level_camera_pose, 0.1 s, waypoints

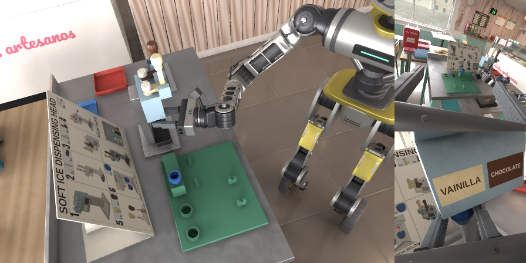R -198 701 627, -99 4 10, 10 0 99, 41. L 517 438 274, -99 7 9, 8 -8 99, 110. Camera 833, -8 78 62, 99 11 0
R450675407401504510510500599041 L629609318401507509508492599110

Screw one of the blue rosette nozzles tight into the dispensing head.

R444675407401503511511500599041 L629609318401507508507492599110
